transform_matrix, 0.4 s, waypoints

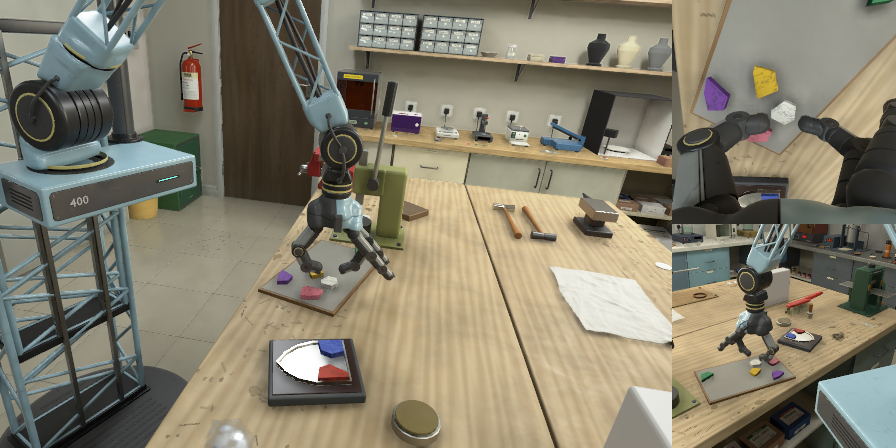R 573 237 43, 0 0 -100, 78 63 0, 34, tips 0 -30 158, 30 125 157, 0 28 160, -30 122 159. Camera 1003 -482 509, -47 79 -39, 84 53 7
matrix: -0.630 0.777 0.000 0.573 0.777 0.630 -0.002 0.237 -0.002 -0.001 -1.000 0.043; gripper: 0.034; thumb: 0.000 -0.030 0.158; index: 0.030 0.125 0.157; middle: 0.000 0.028 0.160; ring: -0.030 0.122 0.159

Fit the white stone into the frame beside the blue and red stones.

matrix: -0.630 0.776 0.001 0.574 0.776 0.630 0.000 0.237 -0.001 0.001 -1.000 0.021; gripper: 0.035; middle: 0.000 0.029 0.160; ring: -0.030 0.125 0.156
